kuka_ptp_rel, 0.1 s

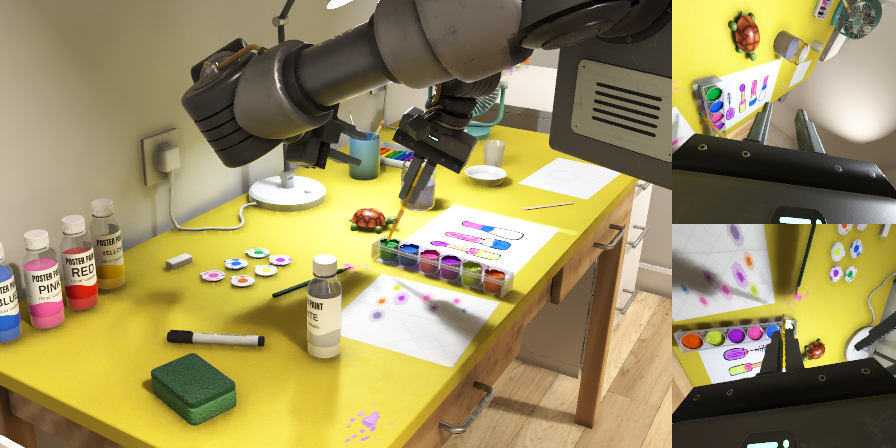R joints 84 2 -106 97 -64 -25 -123, 503 37 136, 29 20 -94, 78 52 35, 6. L joints 59 24 -61 63 -57 22 -45, 625 54 178, 5 -88 -47, 27 -44 86, 33. Torso joints 771. Camera -398 806 591, 75 -53 -40, -57 -82 1

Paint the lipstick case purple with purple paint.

R: PTP_REL {A1 -1.17, A2 -2.74, A3 -0.44, A4 -0.89, A5 -0.32, A6 -0.95, A7 1.11}
R: GRIP(0.5)
